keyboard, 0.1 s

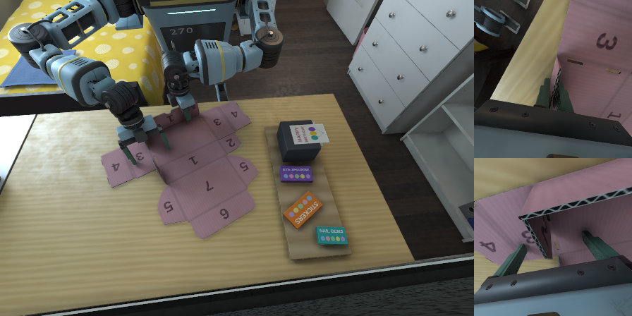R -282 635 400, 17 94 -28, 86 0 51, 109. L -178 627 565, 0 100 0, 52 0 -85, 13. Base. Camera 653, 2 86 52, 100 -2 0

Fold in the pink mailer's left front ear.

L> z19
